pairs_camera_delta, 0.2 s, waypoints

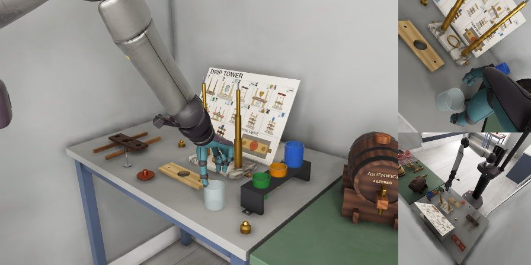R 39 109 915, 11 94 31, 50 -32 80, 75, tips 15 1 125, 23 91 125, 6 91 125, -10 40 66, -22 39 60. Base. Camera 526, -4 -93 -36

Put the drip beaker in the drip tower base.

position x=+1 y=+26 z=+9 grip=-7 thumb thumb_x=+0 thumb_y=+3 thumb_z=+0 index index_x=+0 index_y=-5 index_z=+0 middle middle_x=+0 middle_y=-5 middle_z=+0 ring ring_x=+0 ring_y=+0 ring_z=+0 little little_x=+0 little_y=+0 little_z=+0
